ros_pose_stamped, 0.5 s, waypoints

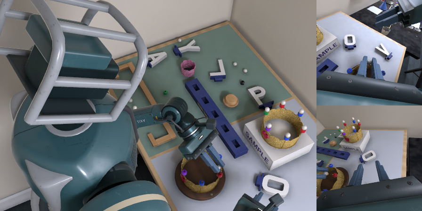R 438 -219 142, 71 38 -59, 46 -89 -1, 36. L 381 -60 123, 33 -71 -62, -91 -41 -1, 13. Base. Camera -2 -488 1145, 25 55 -80, 90 -43 -1
right_pose: {position: {x: 0.4381, y: -0.2185, z: 0.1423}, orientation: {x: -0.867, y: -0.212, z: -0.437, w: 0.110}}
right_gripper: {position: 0.0360}
left_pose: {position: {x: 0.3807, y: -0.0601, z: 0.1229}, orientation: {x: 0.754, y: -0.491, z: 0.369, w: 0.233}}
left_gripper: {position: 0.0132}
base: {forward: 0.0000, left: 0.0000, turn_left: 0.000}

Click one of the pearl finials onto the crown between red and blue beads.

right_pose: {position: {x: 0.4382, y: -0.2186, z: 0.1424}, orientation: {x: -0.867, y: -0.212, z: -0.437, w: 0.110}}
left_pose: {position: {x: 0.3850, y: -0.0678, z: 0.1205}, orientation: {x: 0.754, y: -0.491, z: 0.370, w: 0.233}}
left_gripper: {position: 0.0004}
